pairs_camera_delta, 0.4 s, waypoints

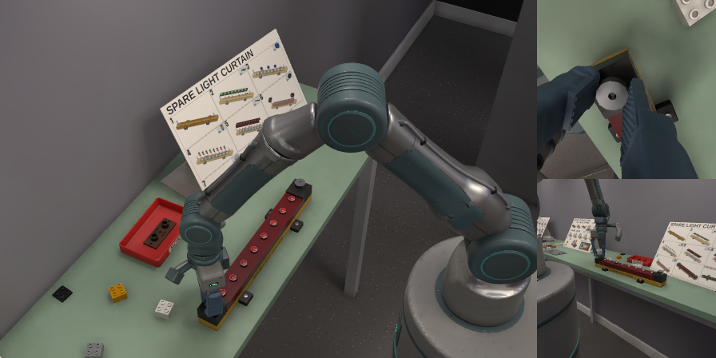R -124 248 1450, 0 70 71, -32 -68 66, 25. Base. Camera 1276, 0 -70 -71

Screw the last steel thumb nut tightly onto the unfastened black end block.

position x=-1 y=+0 z=+2 rotation rx=+0.0 ry=-0.4 rz=-0.6 grip=+10 | base forward=+0 left=+0 turn_left=+0.0
